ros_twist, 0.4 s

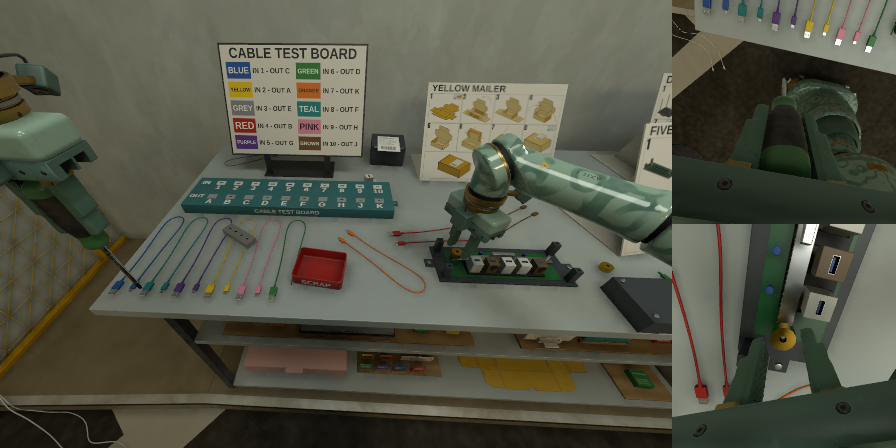R 566 -252 56, 0 0 -100, -90 -43 0, 31. L 382 322 271, 0 0 -100, -2 -100 0, 29. Base. Camera 172 4 475, 74 4 -68, 5 -100 0

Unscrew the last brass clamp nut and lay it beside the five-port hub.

right_twist: {linear: {x: -0.001, y: -0.001, z: 0.001}, angular: {x: -0.01, y: -0.01, z: -2.10}}
right_gripper: {position: 0.031}
left_twist: {linear: {x: 0.000, y: 0.000, z: 0.000}, angular: {x: 0.00, y: 0.00, z: 0.00}}
left_gripper: {position: 0.019}
cmd_vel: {linear: {x: 0.000, y: 0.000}, angular: {z: 0.000}}
